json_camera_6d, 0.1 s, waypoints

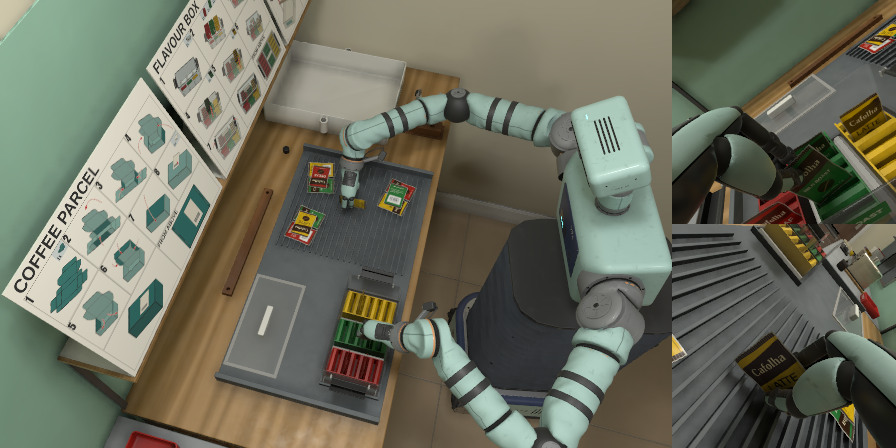R 38 -58 1576, -2 52 85, -26 82 -51, 0, tips 14 34 105, 19 44 106, 4 45 105. L 81 253 1280, -10 34 94, 97 24 2, 0, tips 12 -31 104, 18 -43 106, 3 -44 104. Base. Camera 1343, 2 -52 -85
{"right": {"position": [0.038, -0.058, 1.576], "rotation": [0.966, 0.230, -0.114, -0.256, 0.822, -0.508], "gripper": 0.000, "thumb": [0.014, 0.034, 0.105], "index": [0.019, 0.044, 0.106], "middle": [0.004, 0.045, 0.105]}, "left": {"position": [0.081, 0.253, 1.280], "rotation": [0.217, -0.911, 0.350, 0.971, 0.239, 0.022], "gripper": 0.000, "thumb": [0.012, -0.031, 0.104], "index": [0.018, -0.043, 0.106], "middle": [0.003, -0.044, 0.104]}, "base": [0.000, 0.000, 0.000]}

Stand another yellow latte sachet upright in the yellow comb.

{"right": {"position": [0.038, -0.058, 1.576], "rotation": [0.966, 0.230, -0.115, -0.256, 0.822, -0.508], "gripper": 0.000, "thumb": [0.016, 0.051, 0.098], "index": [0.017, 0.034, 0.101], "middle": [0.004, 0.039, 0.103]}, "left": {"position": [0.081, 0.254, 1.281], "rotation": [0.219, -0.905, 0.365, 0.969, 0.246, 0.030], "gripper": 0.000, "thumb": [0.014, -0.040, 0.101], "index": [0.018, -0.039, 0.104], "middle": [0.004, -0.041, 0.104]}, "base": [0.000, 0.000, 0.000]}
